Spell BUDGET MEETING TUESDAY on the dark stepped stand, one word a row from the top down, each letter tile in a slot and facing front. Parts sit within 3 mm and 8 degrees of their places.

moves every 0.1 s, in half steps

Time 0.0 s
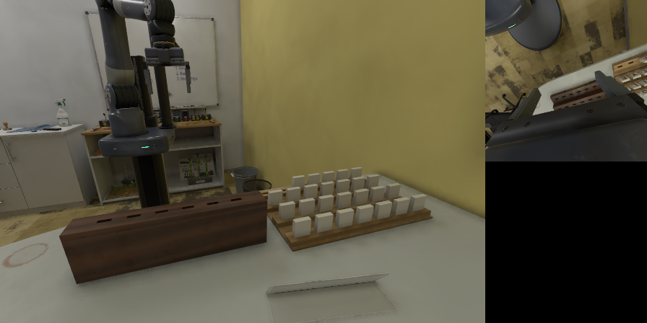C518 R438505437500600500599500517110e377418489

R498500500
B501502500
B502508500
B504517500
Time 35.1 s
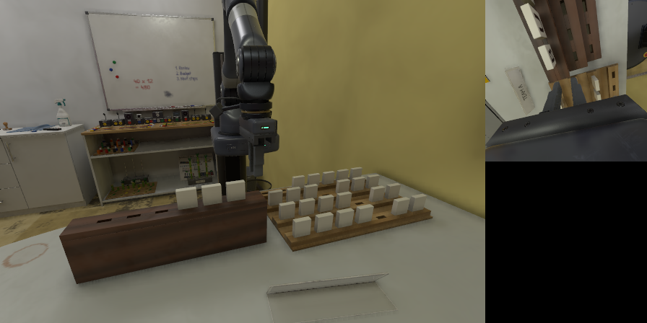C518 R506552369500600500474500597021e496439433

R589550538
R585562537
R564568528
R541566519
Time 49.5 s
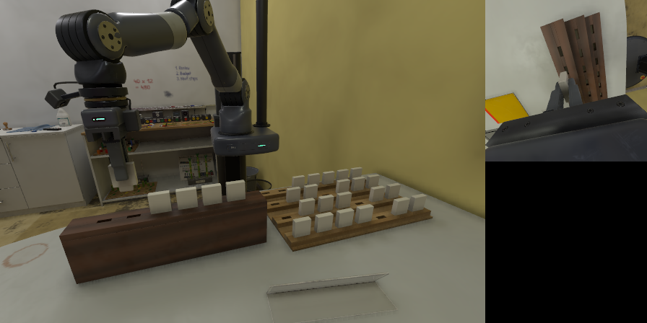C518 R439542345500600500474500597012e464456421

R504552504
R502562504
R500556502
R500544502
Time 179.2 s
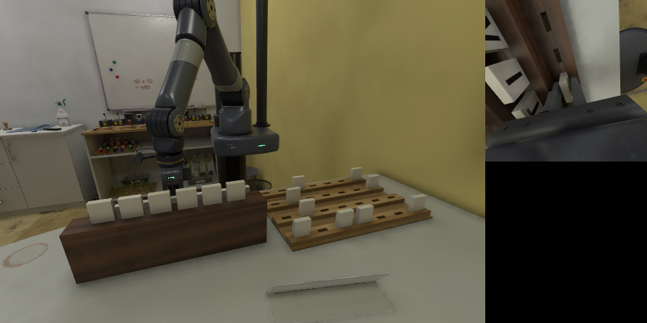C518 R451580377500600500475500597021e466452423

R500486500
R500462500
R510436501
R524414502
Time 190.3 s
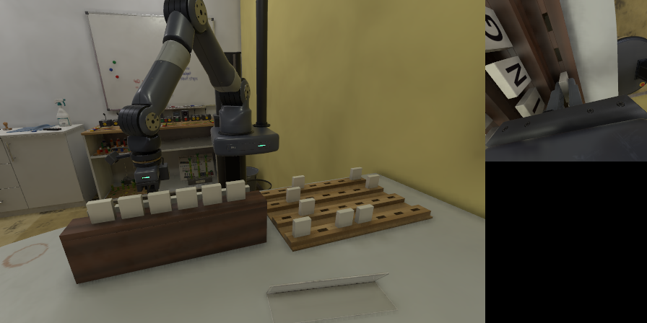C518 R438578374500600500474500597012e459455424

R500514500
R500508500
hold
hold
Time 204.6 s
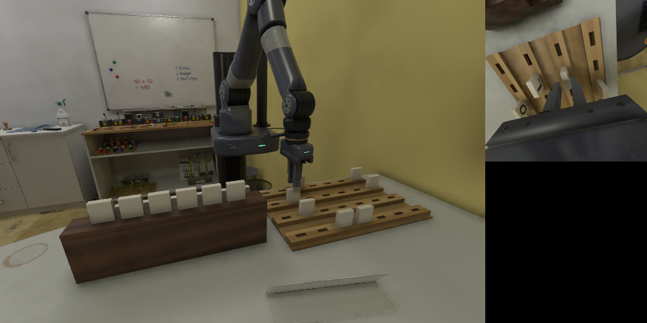C518 R534573398500600500474500597021e516441436

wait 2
R498498500
hold
R498502500
R500518502
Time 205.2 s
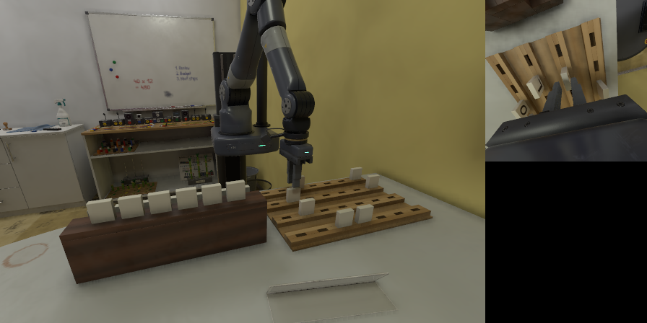C518 R534574397500600500474500597021e516441435

R500536502
R500542502
R498536502
R498520500500500500500
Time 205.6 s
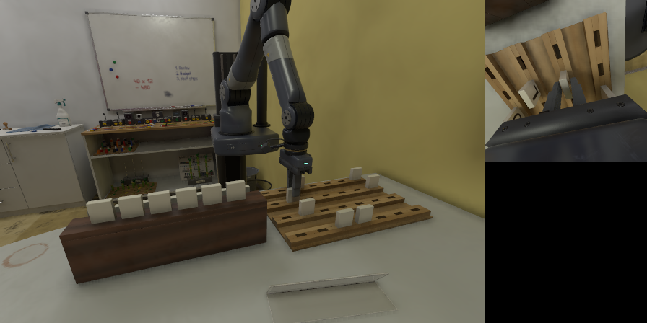C518 R534582398500600500474500597021e518447431

R498506500
hold
hold
R498498502500500500479
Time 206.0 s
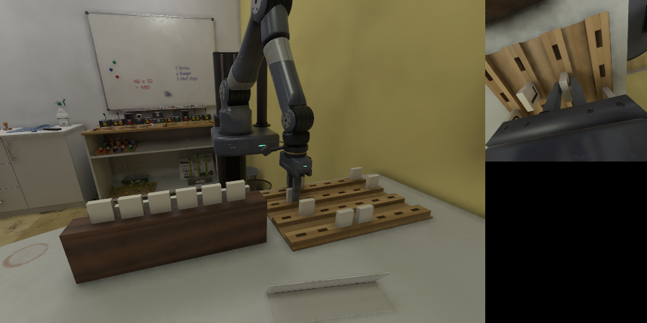C518 R534583398500600500474500597021e518447430

hold
hold
hold
R500494500
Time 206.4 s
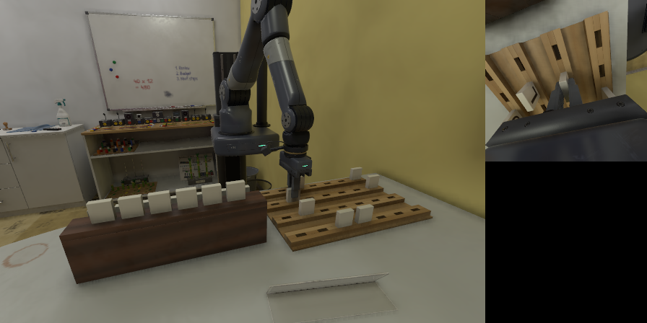C518 R534583398500600500474500597012e518447430

R500474500
R496450500
R480428497
R457420491
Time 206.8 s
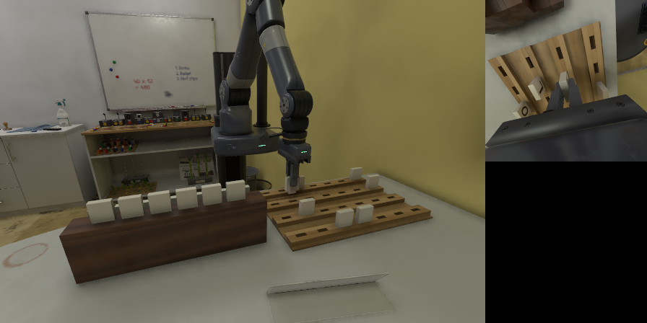C518 R531571397500600500474500597012e515441435

R431432484
R410452478
R400472474
R396486475
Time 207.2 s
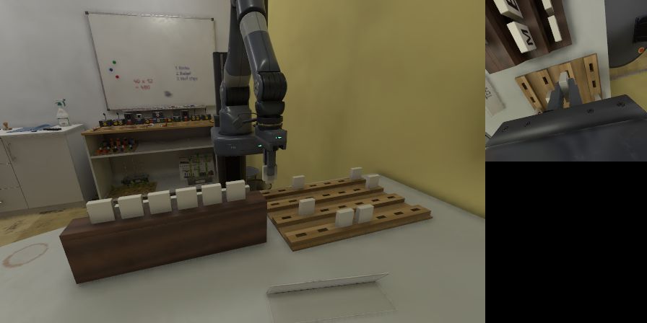C518 R511561392500600500474500597012e502434440

R392492473
R394496475
R394498475
R392498473
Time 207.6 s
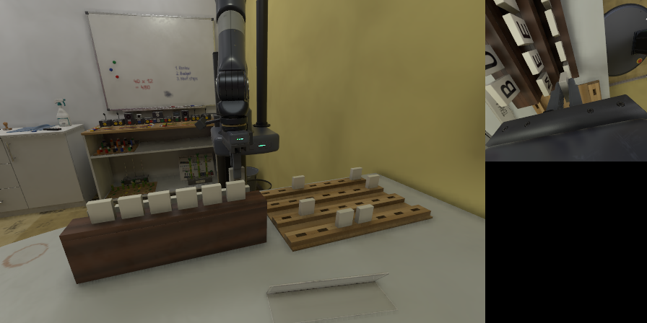C518 R488561386500600500474500597012e490434438

R394496473
R396496473
R396498473
R392498473
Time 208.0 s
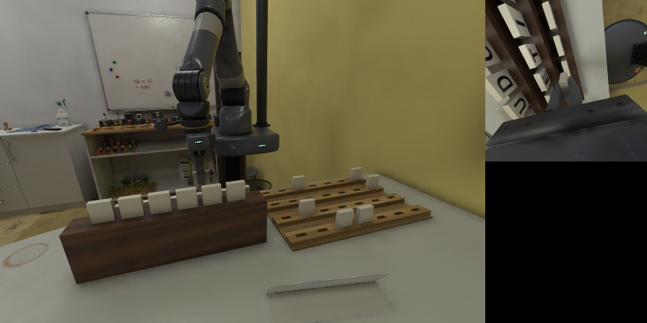C518 R464560380500600500474500597012e478437435

R394496473
R396496473
R394498473500500500500
R396498475
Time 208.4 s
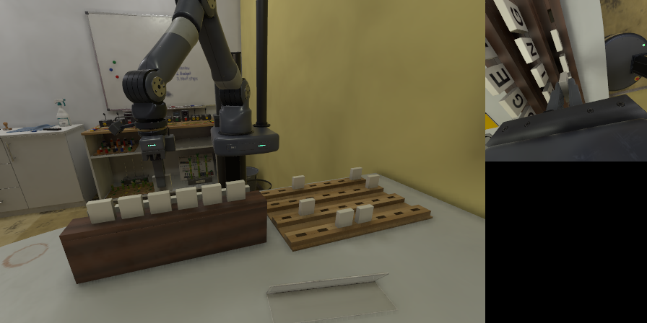C518 R441560374500600500474500597012e466443432

R396496475
R398496475
R400500474
R412504478
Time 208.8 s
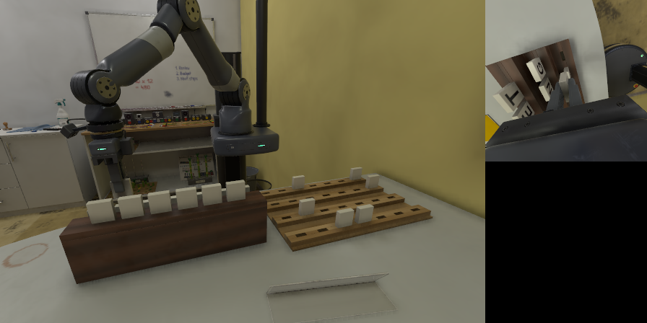C518 R419560368500600500474500597012e454452429

R439510484
R463514492
R484512497
R494508498
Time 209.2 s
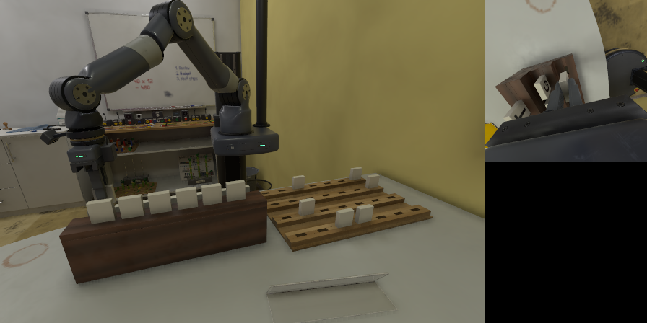C518 R411562366500600500474500597012e449458427

R500504502
hold
R502498502
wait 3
R502498502
R504498502
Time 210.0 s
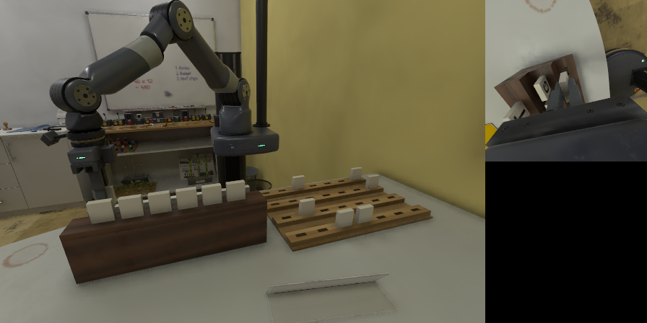C518 R411563366500600500474500597012e448458427

hold
hold
hold
R500524504
R500548504
